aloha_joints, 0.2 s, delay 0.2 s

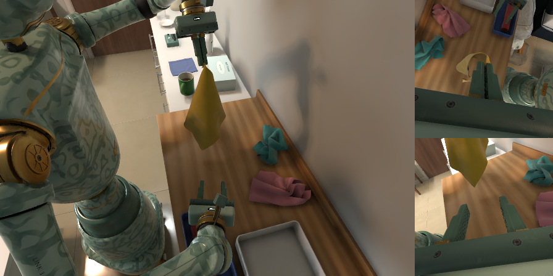R joints 13 48 -7 102 137 -80 -47, 443 -232 165, 23 92 -32, 97 -24 -1, 49. L joints 98 33 -64 99 136 -97 15, 472 42 394, 6 -60 -80, -99 -12 1, 2. Torso joints 357. Base. Camera 371 -551 767, 12 63 -77, 98 -20 -1
[1.714, 0.584, -1.121, 1.722, 2.371, -1.692, 0.268, 0.02, 0.227, 0.836, -0.121, 1.786, 2.391, -1.397, -0.820, 0.44, 0.357, 0.000, 0.000, 0.000]

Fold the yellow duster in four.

[1.699, 0.576, -1.100, 1.713, 2.395, -1.691, 0.220, 0.01, 0.226, 0.836, -0.121, 1.786, 2.391, -1.398, -0.821, 0.45, 0.357, 0.000, 0.000, 0.000]
